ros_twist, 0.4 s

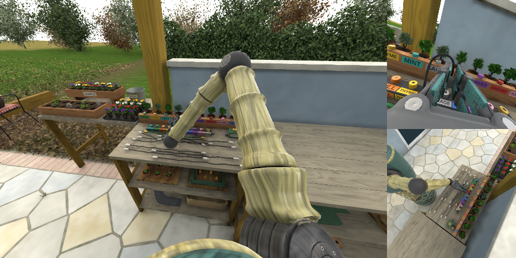R 827 -432 124, 74 -67 -5, -67 -74 3, 12. Base. Head -36 35. Camera 122 -52 615, 66 -48 -57, -59 -81 0

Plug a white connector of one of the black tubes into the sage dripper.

twist: {linear: {x: 0.048, y: -0.040, z: -0.002}, angular: {x: 0.00, y: -0.10, z: -0.06}}
gripper: {position: 0.000}
cmd_vel: {linear: {x: 0.000, y: 0.000}, angular: {z: 0.000}}
head: {pan: 0.00, tilt: 0.00}
